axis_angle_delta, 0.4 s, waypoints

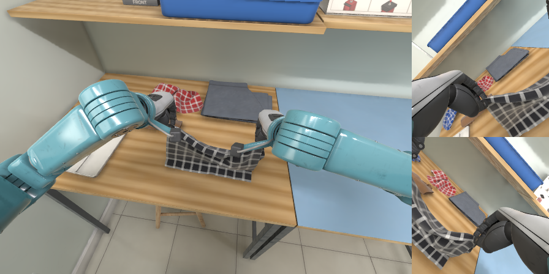R 474 -81 969, 18 -1 -98, 98 0 18, 0, tips 15 45 122, 21 55 125, 5 55 124. L 482 159 987, 21 0 -98, -98 0 -21, 0, tips 16 -42 122, 21 -57 124, 4 -56 124. Base. Head 9 49. Camera 156 12 1332, 65 10 -75, 15 -99 0

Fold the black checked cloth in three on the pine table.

right position: 1.2 0.0 4.2; rotation: -0.01 -1.00 0.00 3.7; thumb: 0.2 1.3 -0.5; index: -0.1 -1.2 -0.5; middle: 0.0 -0.4 -0.2
left position: 0.7 0.0 3.4; rotation: 0.05 -1.00 -0.01 3.3; gripper: 0.0; thumb: 0.1 -1.2 -0.5; index: -0.1 0.9 -0.4; middle: 0.0 0.4 -0.2
base: 0.0 0.0 0.0
